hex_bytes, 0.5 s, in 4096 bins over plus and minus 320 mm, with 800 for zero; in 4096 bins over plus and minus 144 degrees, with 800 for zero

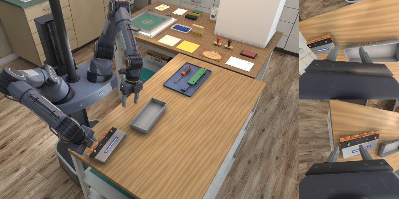R -261 916 709, 17 93 34, 42 -38 82, 65. L -97 881 970, -12 96 -24, 76 24 60, 65. Camera 996, 0 66 75, 100 -1 0

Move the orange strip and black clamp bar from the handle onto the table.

8017FD80080080080069179F5629738417F2704680
